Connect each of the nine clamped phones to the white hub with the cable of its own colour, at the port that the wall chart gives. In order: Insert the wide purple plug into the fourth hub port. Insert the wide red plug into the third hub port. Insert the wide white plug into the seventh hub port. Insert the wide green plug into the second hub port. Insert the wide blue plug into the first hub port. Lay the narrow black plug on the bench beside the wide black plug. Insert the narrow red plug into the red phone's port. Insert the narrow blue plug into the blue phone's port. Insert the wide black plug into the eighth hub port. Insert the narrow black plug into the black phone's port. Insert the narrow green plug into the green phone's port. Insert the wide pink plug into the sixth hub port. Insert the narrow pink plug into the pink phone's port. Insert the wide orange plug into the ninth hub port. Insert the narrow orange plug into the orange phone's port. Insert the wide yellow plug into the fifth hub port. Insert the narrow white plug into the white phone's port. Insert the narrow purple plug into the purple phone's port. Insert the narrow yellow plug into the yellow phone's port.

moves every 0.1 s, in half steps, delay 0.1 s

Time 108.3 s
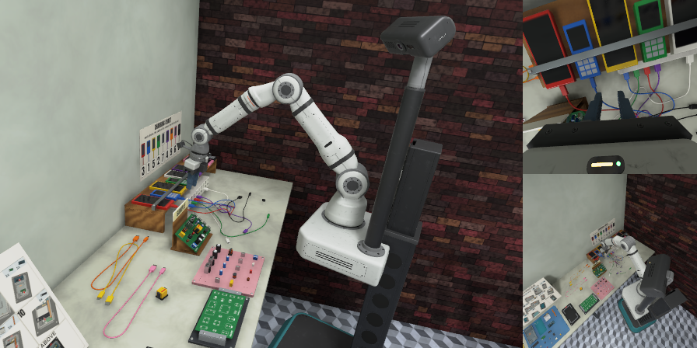C523 R450657579486599508546500589028e532543556

R591500614502582499500
R592504616503582501500
R591510614503582501500
R591518614503580501500
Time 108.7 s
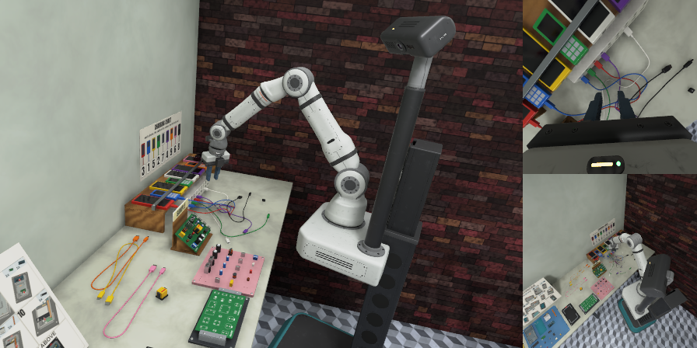C523 R468657601491598515586500551028e539539565

R592530611502580499500
R588542608504578498500
R585552601504574498500
R569562582504560500500
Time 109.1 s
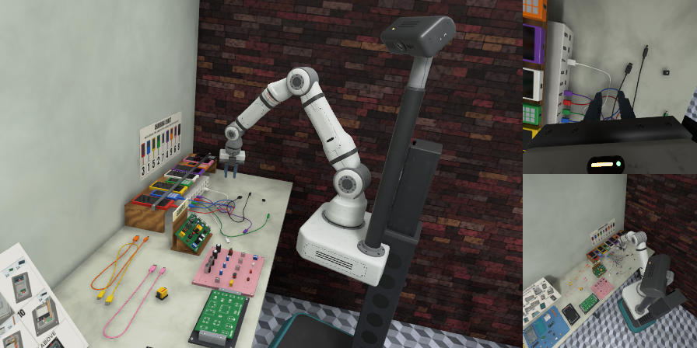C523 R486664623501598519600499498028e542542576

R551568561503544501500
R529564533502524499500
R512550514502510499500
R502528504
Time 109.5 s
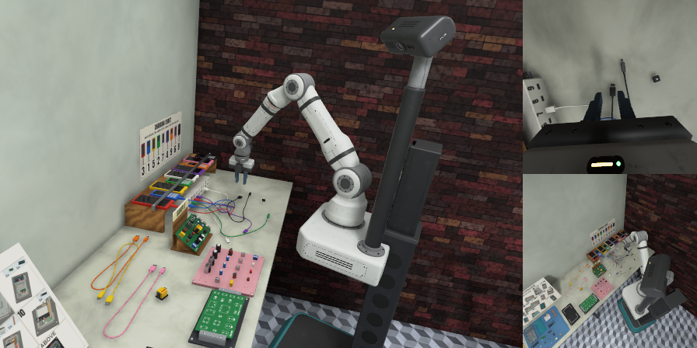C523 R496676633506598519596500471028e539549584

R500510500500500500500
hold
hold
R501516491487506505500
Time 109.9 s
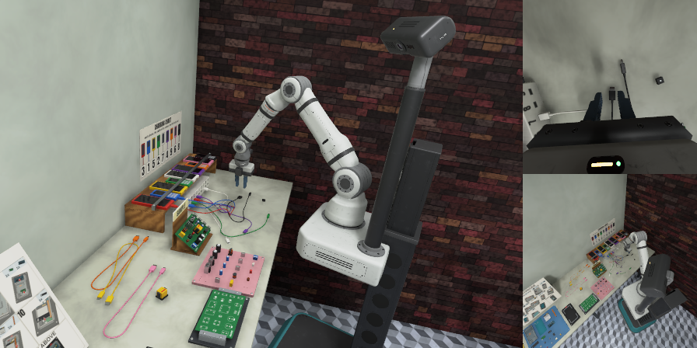C523 R496679634506598519596500471028e538550585

R499532483475510508500
R499546483472512510500
R498546486476508510500
R501540491485504506500
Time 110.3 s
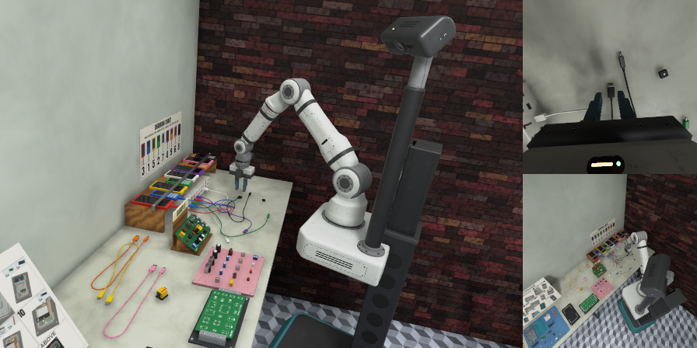C523 R496685631502600505594500465028e538555591

R500530496
R499520498
R500512500
R500508500
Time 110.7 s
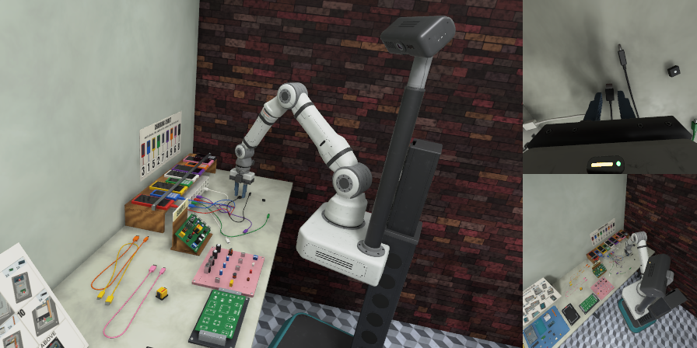C523 R495691630500600500593500464028e536558593

R502508499
hold
hold
hold
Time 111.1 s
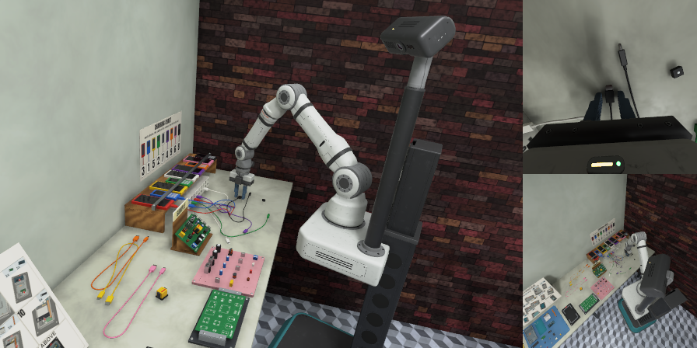C523 R496692630500600500593500464028e536558593

R500500500511500495500
R500502500522500491500
R499502498528500490500
R500502500525500492500
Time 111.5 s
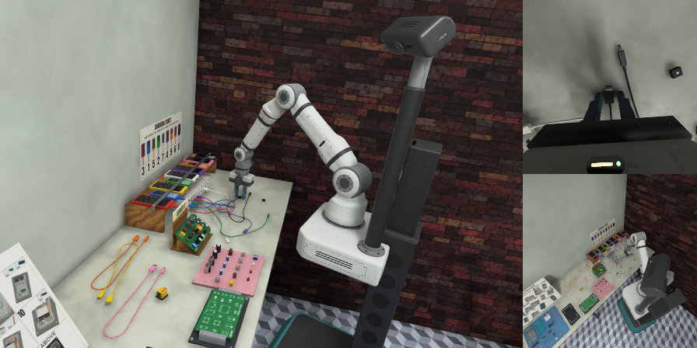C523 R496692630504599510593500464028e533558589

R500500500515500494500
hold
hold
hold
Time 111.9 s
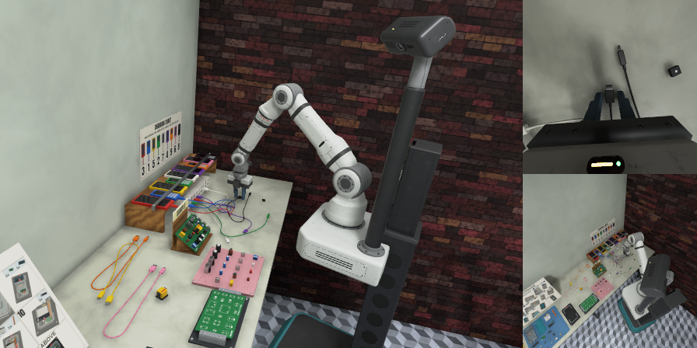C523 R496693630507598519593500464028e532558588

R500500500500500500472
hold
hold
hold
hold
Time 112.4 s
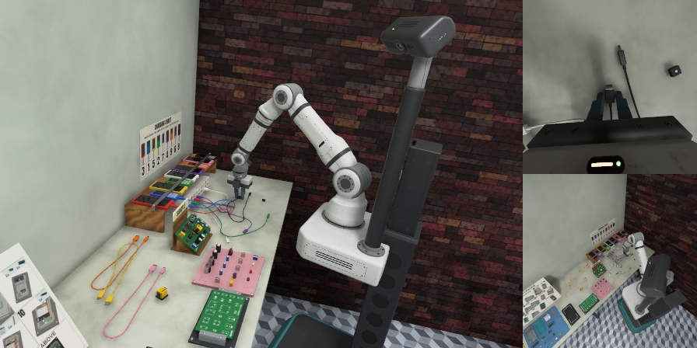C523 R496693630507598519593500464015e532558588

hold
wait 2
R499480503500496500500
R495460504500488500500
R484448513500468500500
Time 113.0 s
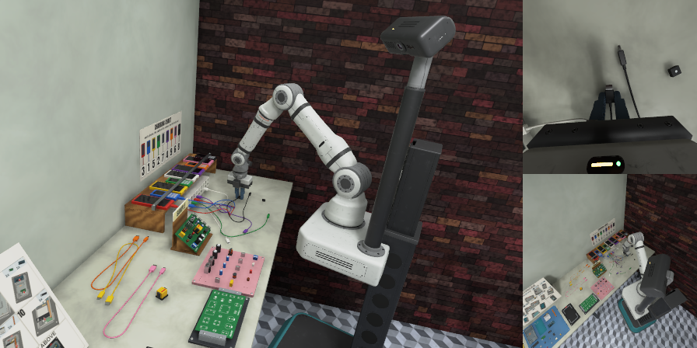C523 R495690630507598519594500466015e533556587

R472452520500448500500
R462464529502430499500
R458474530503422501500
R458486530503420501500
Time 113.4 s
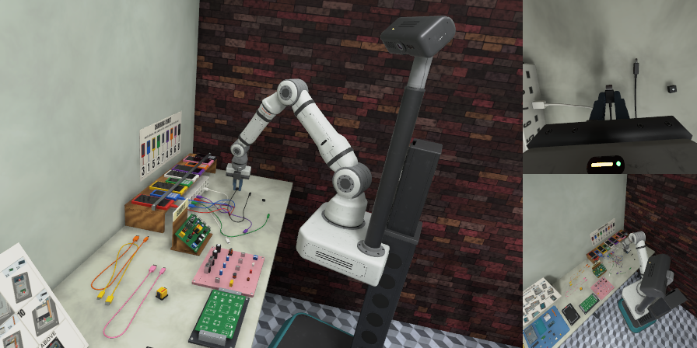C523 R490682635500598520600499503015e536553586

R458490528503422501500
R459496526502426499500
R458496520500428500500
R459498515500428500500
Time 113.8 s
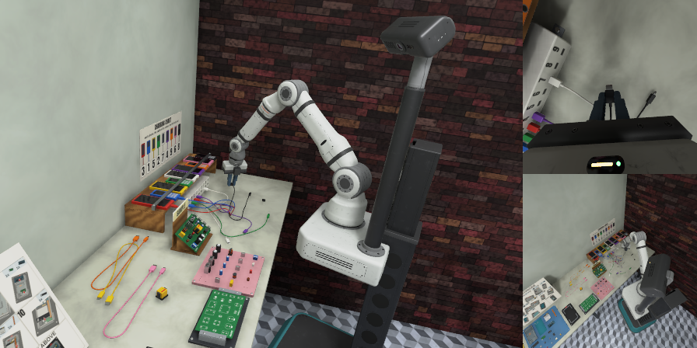C523 R481680640489598518585500553015e536555589

R457500511501426502500
R454506504503424501500
R449514497501424502500
R441524494501432502500
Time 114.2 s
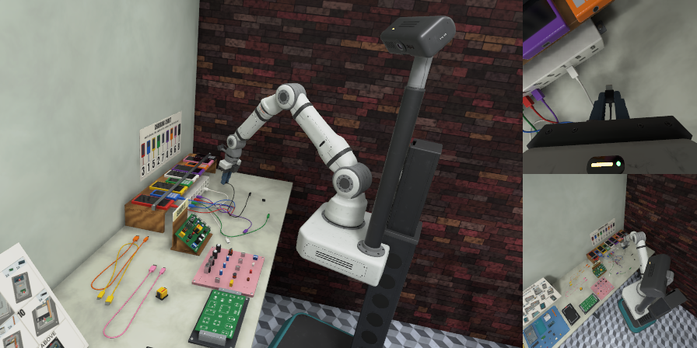C523 R472681642481598510548500588015e533560592

R438530498500446500500
R446530501500468500500
R460524502501486502500
R479512502501496502500
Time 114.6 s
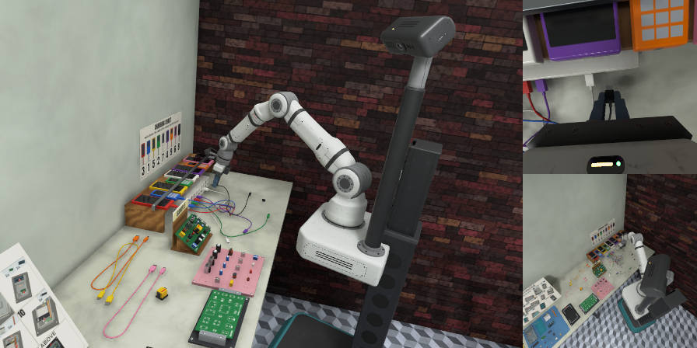C523 R461687642479598503518500598015e527570594

hold
hold
hold
R496500500
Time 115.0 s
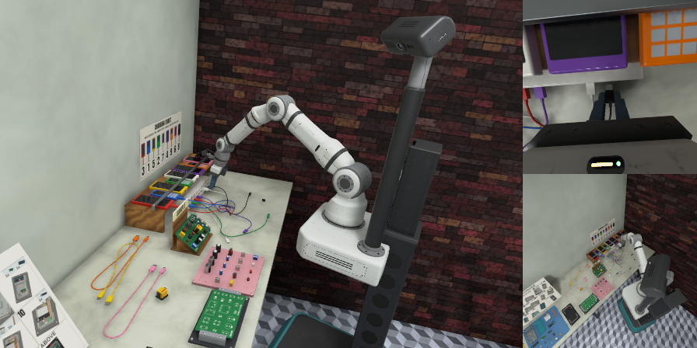C523 R459688642478598504517500599015e527571595

R492500501501500502500
R492500501
R492498501
R490498502
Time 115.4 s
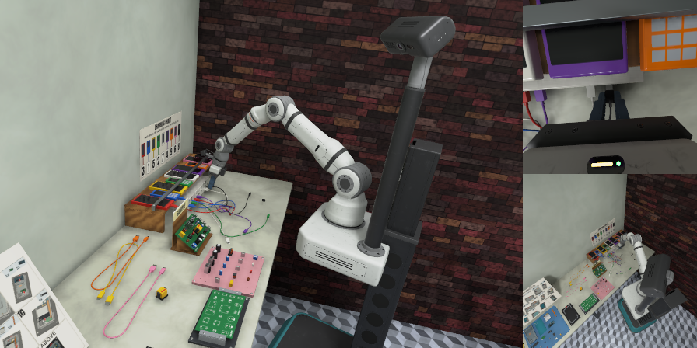C523 R458688642477597504517500599015e526572594

R487500501
R490500502
R490500502
R490500502
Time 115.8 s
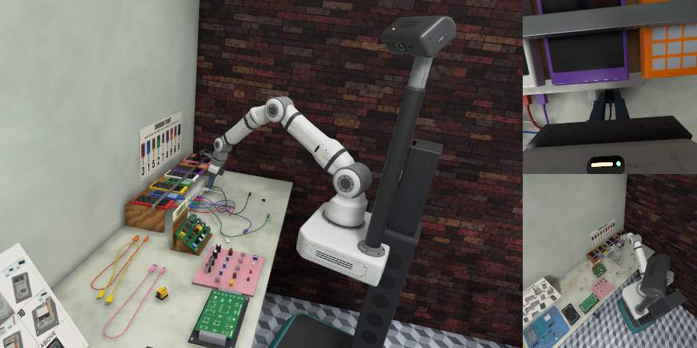C523 R456688642478598504517500599015e526573594

hold
hold
R486500504
R482500503
R477500503
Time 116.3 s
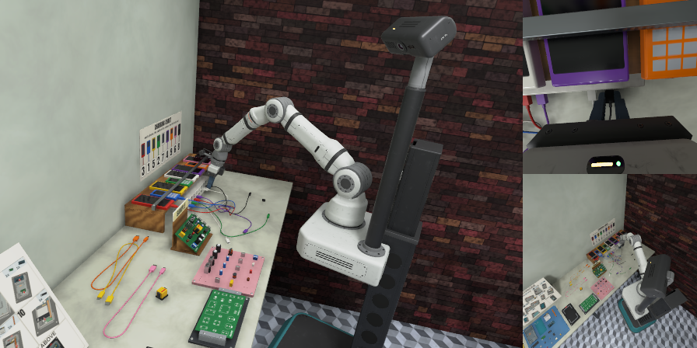C523 R456688642479598503517500599015e525574595

R476500504
R476500504
R476500504
hold
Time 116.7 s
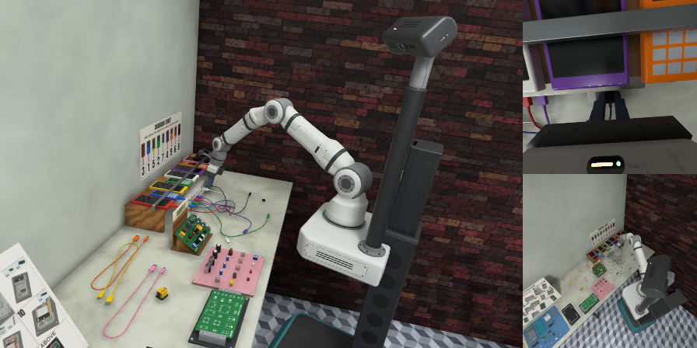C523 R456688642480598503517500599015e525574595

hold
R479500502504498520500
R482500503507498532500
R486498502507500527500
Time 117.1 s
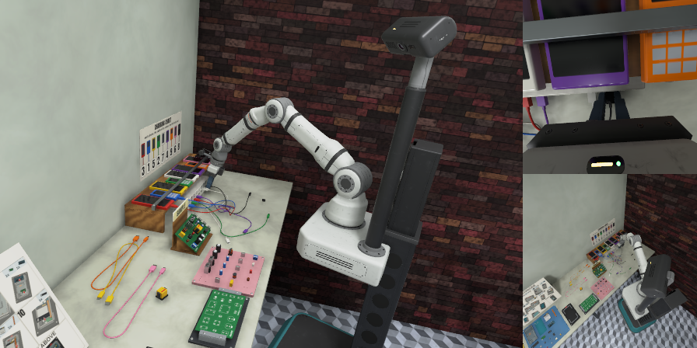C523 R454688642471595504516500599015e526572595

R492496501504500509500
R492496501498500490500
R492496501494500476500
R492496501496500469500
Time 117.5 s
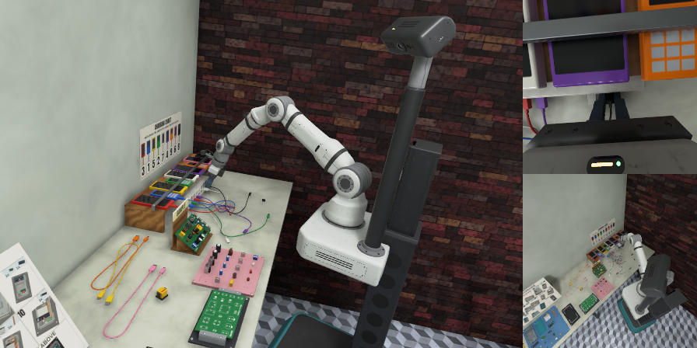C523 R454688642475597504516500599015e525573595

R492498501497500471500
R492498501498500484500
hold
R490502502504500514500
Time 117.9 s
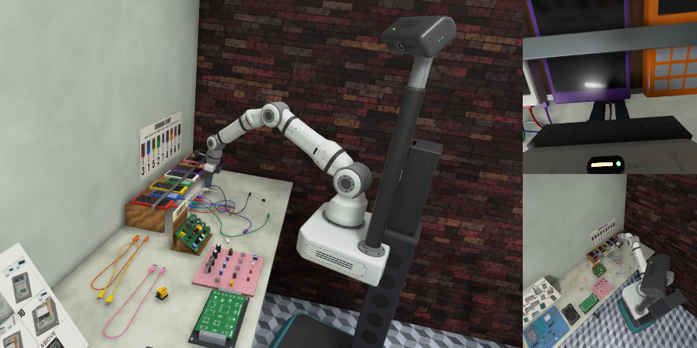C523 R455687642489599501517500599015e522578594

R490502502506500526500
R492502501505500522500
hold
R492498501
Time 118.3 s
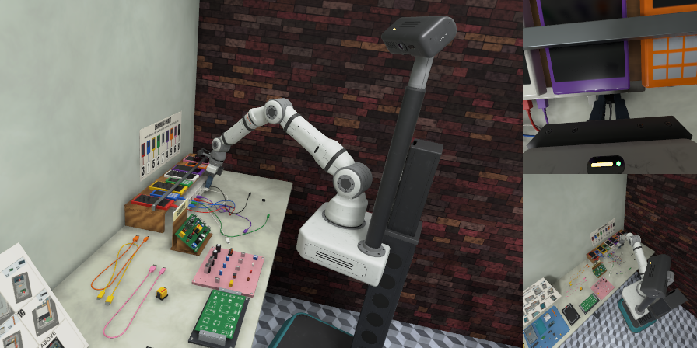C523 R454688642478598504517500599015e525574594

hold
hold
R498498501
R503498501
R504498500
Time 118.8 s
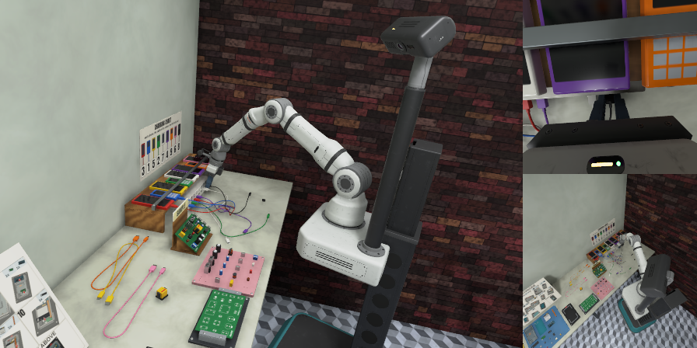C523 R454688642478597504516500599015e525574594

hold
hold
R502498499500500500500
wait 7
R500498500500500500513
hold
hold
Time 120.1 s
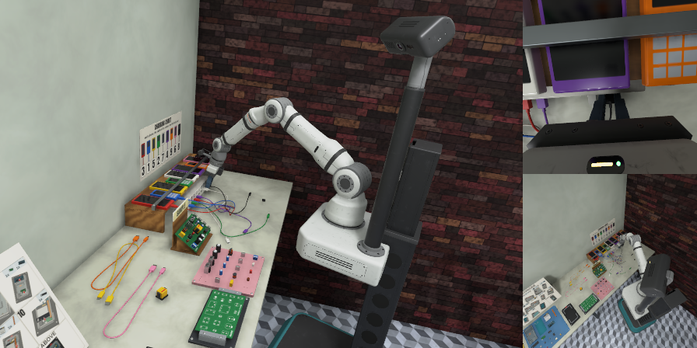C523 R454688642477597504517500599015e525574594

hold
hold
hold
R510478498500500500494
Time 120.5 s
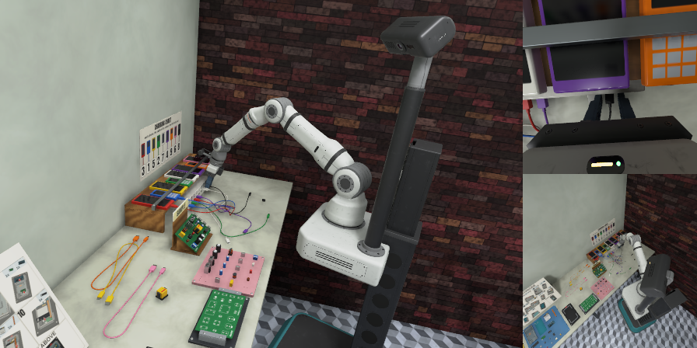C523 R454688642477597504517500599028e525573594

R520452496
R533420495
R545404494500504500500
R563398495501522502500
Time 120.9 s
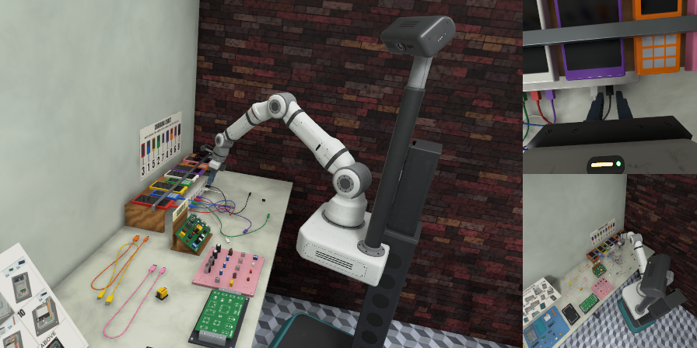C523 R459677642477597504517500599022e531562591

R583408496502544504500
R591442499502566506500
R587478505503578507500
R574504506503578507500
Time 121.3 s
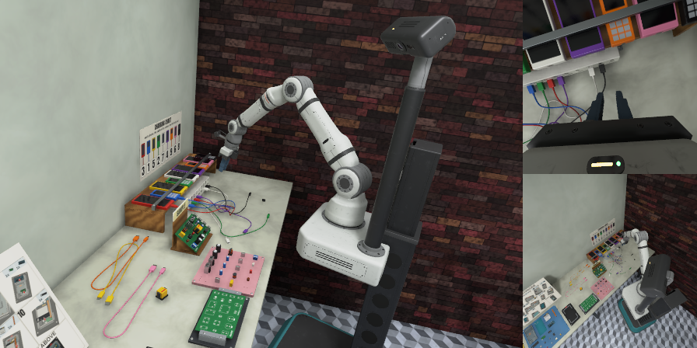C523 R475662641477596514548499587022e543546585

R563510506504572505500
R558512504504566505500
R554512504506562504500
R552512504506560504500
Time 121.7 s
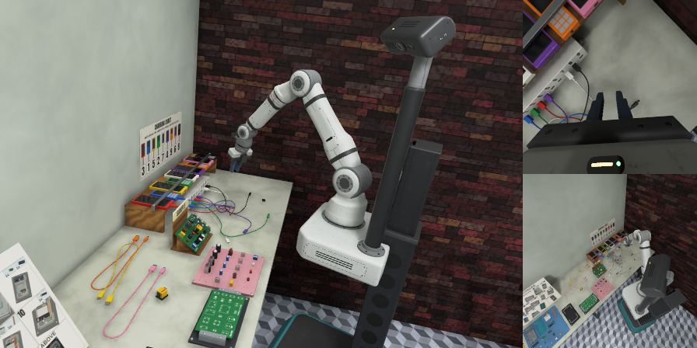C523 R488664642483595527584500554022e547542583

R552514504505560502500
R556520505505562502500
R560526503506564500500
R557534502506560500500
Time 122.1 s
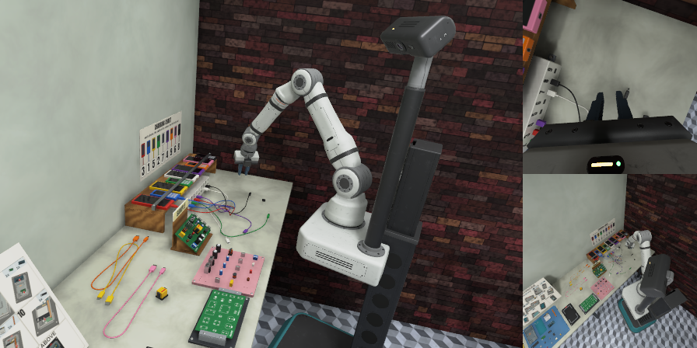C523 R499667643494593536599500516022e547542582

R548544502506554500500
R531548502504536500500
R515544500502518499500
R506528500
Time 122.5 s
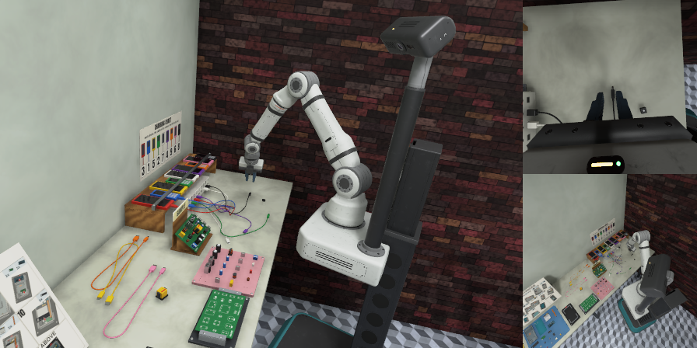C523 R507676643507592539599500484022e543547585

R502510499
hold
hold
hold
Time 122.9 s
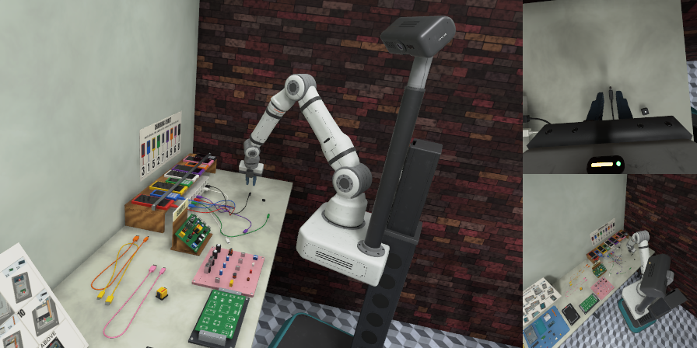C523 R507678643507592539599499483022e542547586

R501516497
R501534497501500502500
R501550497
R501552497
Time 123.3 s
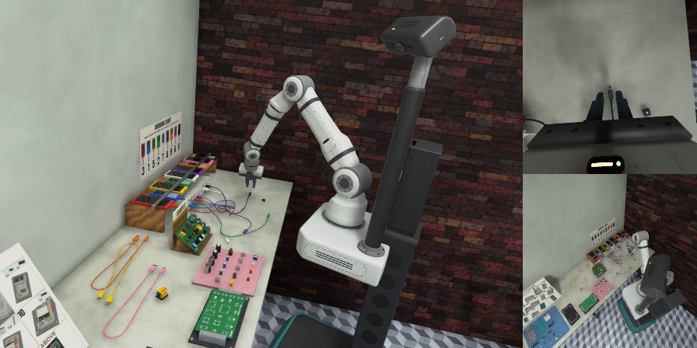C523 R507684643507592539599500483022e540551588

R501544497
R502530499
R500518500
R500512500
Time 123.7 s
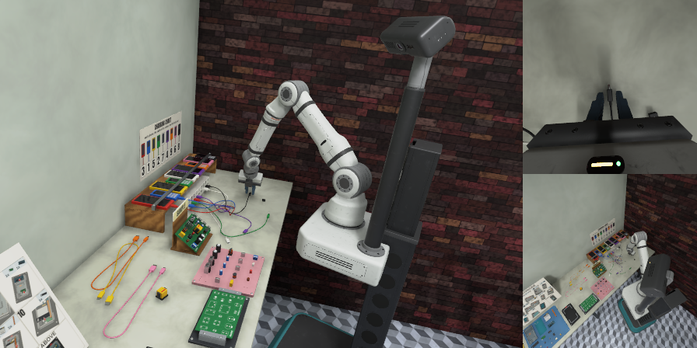C523 R508691643507592539599500483022e537555590

R500508500
R500506500
R500506500
R500506500
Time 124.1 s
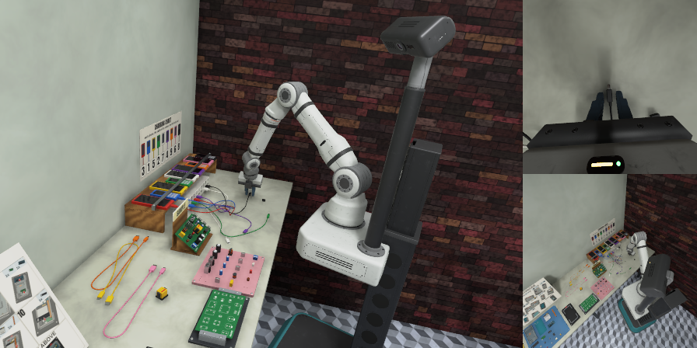C523 R508692643506592540599500483022e536556591

hold
hold
R500504500500500500478
hold
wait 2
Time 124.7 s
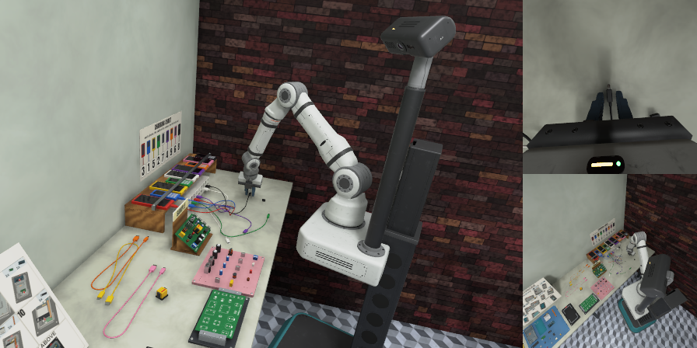C523 R508692643507591540599499483015e536556591

hold
hold
hold
hold
R495484504501498502500
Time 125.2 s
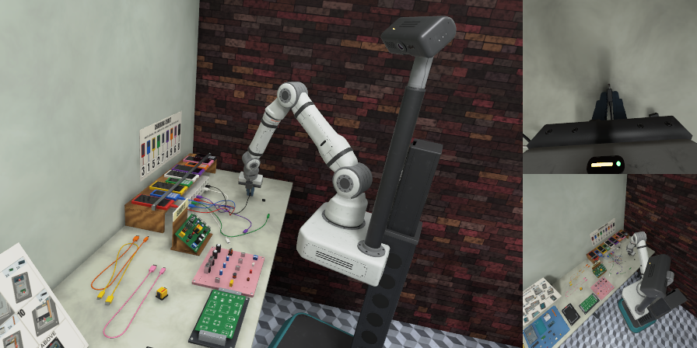C523 R508692643507591540599499483009e536556591

R494464511501492502500
R488446529500478500500
R484442546500462500500
R476452558498454501500
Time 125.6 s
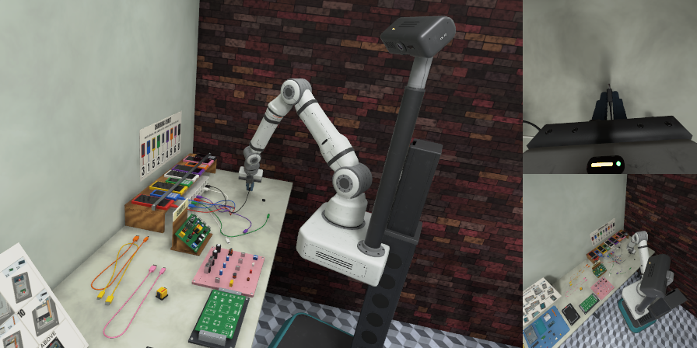C523 R506683648501592540600500498009e541551590

R476464558498454501500
R478476552497456499500
R481480547499460498500
R481484543499462498500
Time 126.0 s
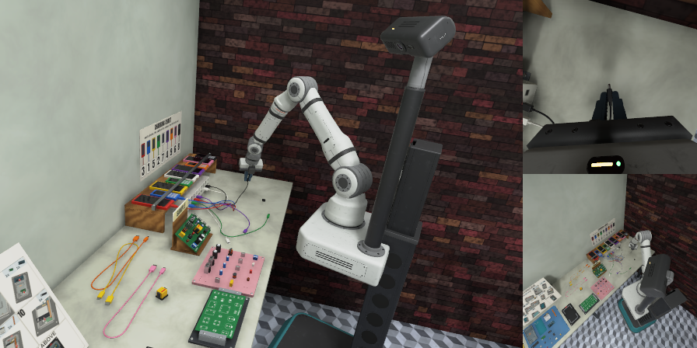C523 R501678658490592537596500527009e546550594

R481484543500464500500
R482484540500462500500
R482484540500462500500
R479482539502462499500
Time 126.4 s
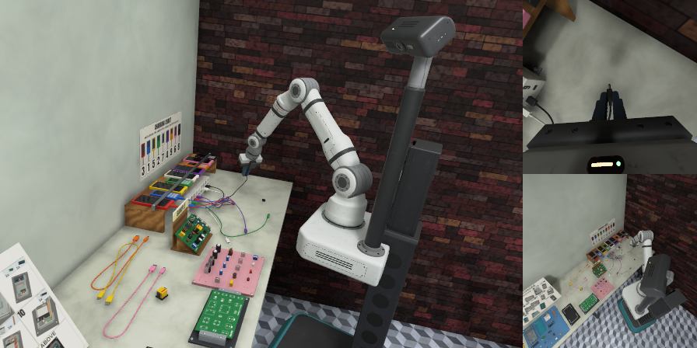C523 R498675666481593533586500551009e548552598

R478480540503460501500
R474476541503456503500
R467470546504452505500
R451462553505442502500
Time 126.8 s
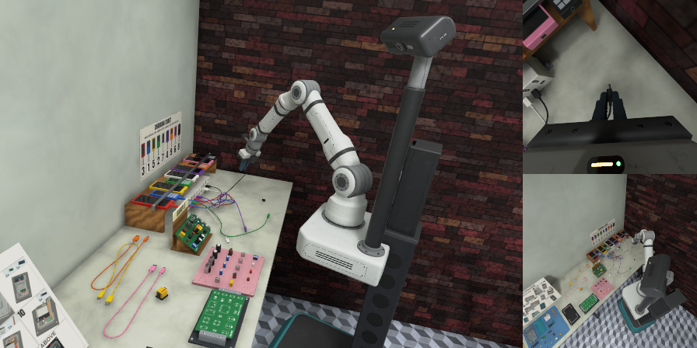C523 R492670675470592527568500573009e550555602

R434456560503434503500
R416458563503432503500
R404468562502436504500
R409498547501452502500
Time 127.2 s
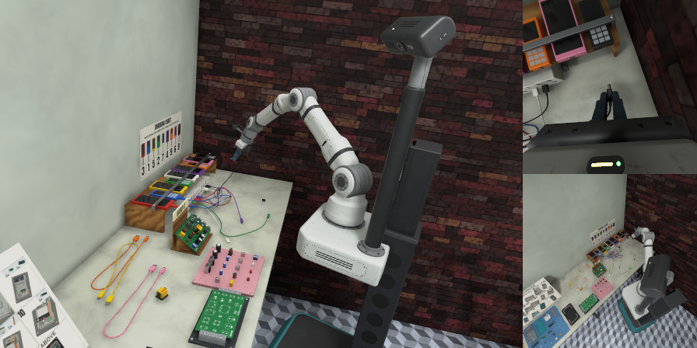C523 R477662687460591512529500596009e547568611

R424528532501472502500
R449540517503488501500
R466534508
R484518502
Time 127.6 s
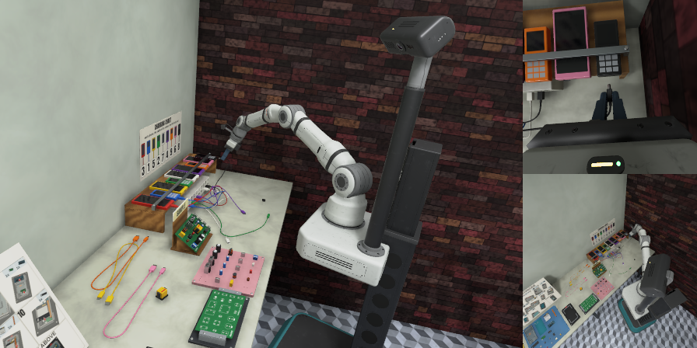C523 R465668691458591507516500599009e540584616

R494508500500500500500
hold
R502500499
hold
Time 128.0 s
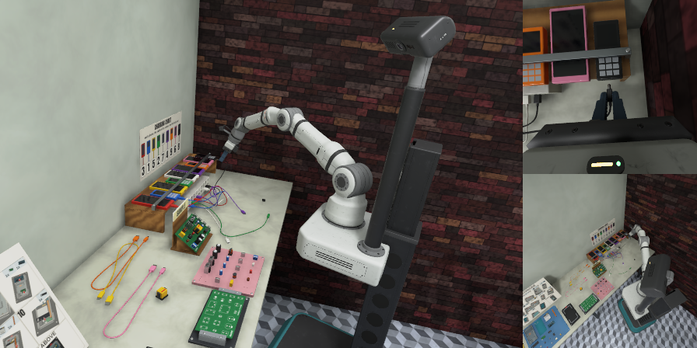C523 R464669691458591507516500599009e540586616

hold
R521502498500512500500
R545506494500526500500
R572506492500540500500
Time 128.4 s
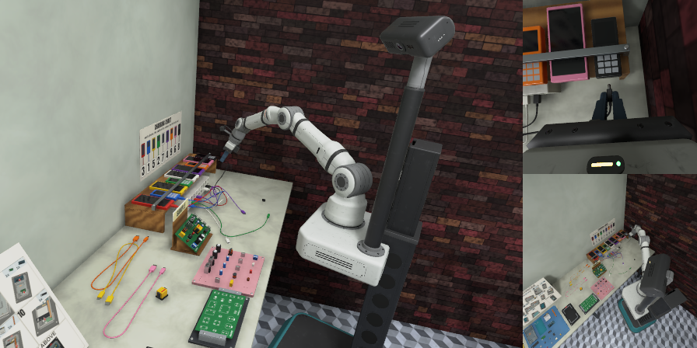C523 R468670691459591511524500597009e542581615

R587508490499548498500
R595512489499552498500
R595514489499552498500
R596516490500548500500
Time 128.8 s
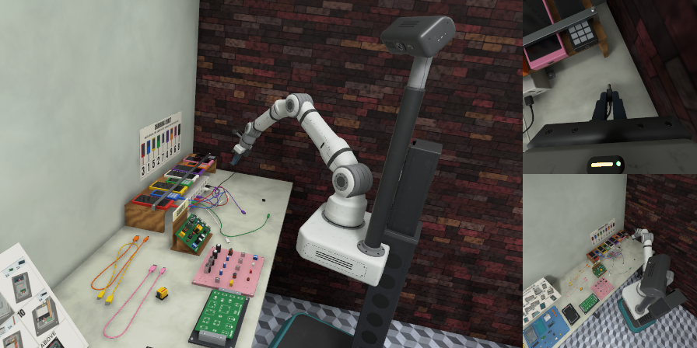C523 R486672689465591524556500583009e548566611

R595520495500546500500
R596524497499542498500
R594524498499540498500
R595524499500538500500
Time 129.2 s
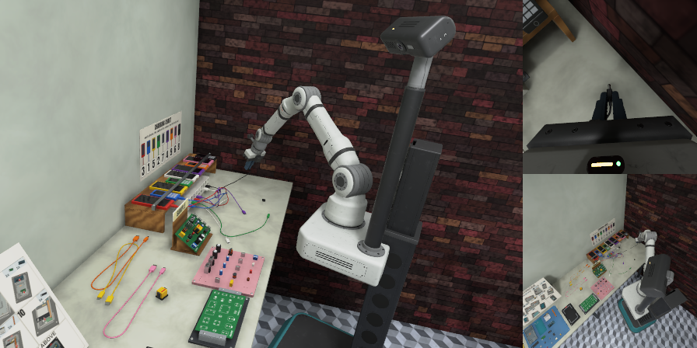C523 R505676688474591533578500563009e554560610

R595526499500538500500
R593526500500536500500
R586524499500534500500
R571520499500528500500
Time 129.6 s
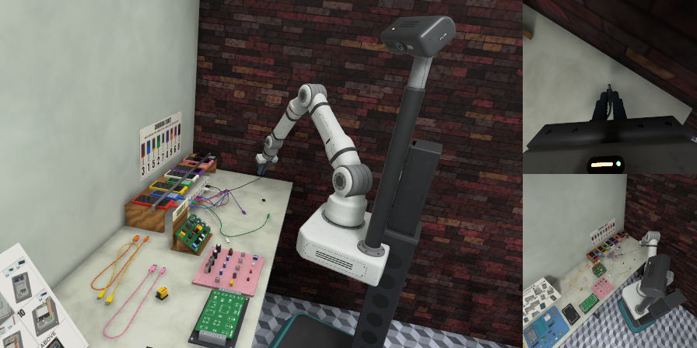C523 R523682687483591538591500541009e560558611

R552514500500522500500
R529506501
R509502501
hold
